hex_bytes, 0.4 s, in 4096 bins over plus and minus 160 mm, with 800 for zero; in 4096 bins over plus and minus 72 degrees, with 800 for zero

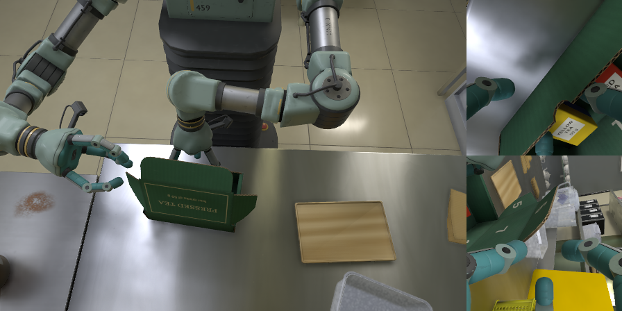R -204 556 252, 96 17 -22, -3 -74 -67, 37, tips 0 -26 146, 23 13 146, -23 13 146. L -80 737 339, -1 97 -25, 85 -13 -51, 61, tips 0 39 147, 33 -19 147, -33 -19 147. Base. Camera 789, 2 89 45, 100 -2 0

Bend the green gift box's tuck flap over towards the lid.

7FF801804800800800BDB8008008008008008008008008008067F67F88008008009328007F47F4800800800800800800800800800
